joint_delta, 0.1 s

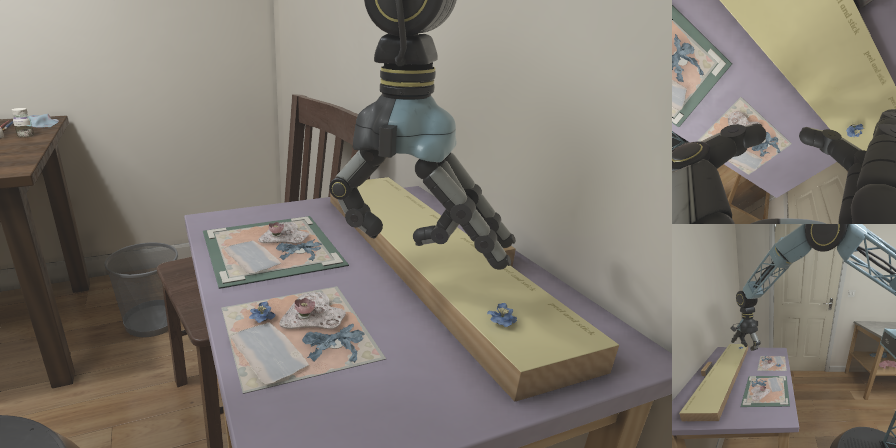R joints -11 57 -31 81 33 51 2, 844 -105 106, 1 -1 -100, 86 -52 1, 40, tips 0 -34 158, 30 123 159, 0 29 160, -30 125 157. Torso joints 557. Base. Camera 708 -638 373, 10 90 -42, 99 -10 1

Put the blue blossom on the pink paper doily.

R510518490468510512542499t500496504i500501499m500497499r500499501 B500500500
